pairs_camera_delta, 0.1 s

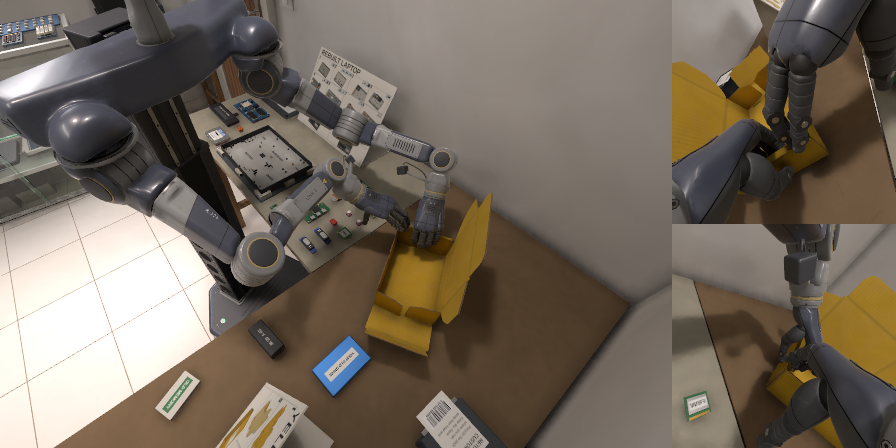R 143 -6 934, 23 64 73, 95 0 -31, 96, tips 15 -12 123, 21 106 124, 5 110 126, -12 106 122, -27 101 104. L 242 40 941, 2 63 78, 32 -74 59, 5, tips 15 -41 121, 20 -60 124, 4 -62 124, -12 -63 121, -27 -63 109. Base. Camera 805, -2 -62 -78

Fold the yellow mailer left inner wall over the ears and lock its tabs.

R: position x=+0 y=+15 z=+13 rotation rx=+1.0 ry=-3.8 rz=+3.0 grip=-3 thumb thumb_x=+0 thumb_y=+0 thumb_z=+0 index index_x=+0 index_y=-1 index_z=+0 middle middle_x=+1 middle_y=-7 middle_z=+3 little little_x=-1 little_y=+3 little_z=-1 | L: position x=+0 y=+3 z=+6 rotation rx=+0.3 ry=-0.4 rz=+0.3 grip=-5 thumb thumb_x=+3 thumb_y=-5 thumb_z=-2 index index_x=+0 index_y=+4 index_z=-1 middle middle_x=+1 middle_y=+2 middle_z=+0 ring ring_x=+0 ring_y=+1 ring_z=+0 little little_x=+1 little_y=+1 little_z=+0
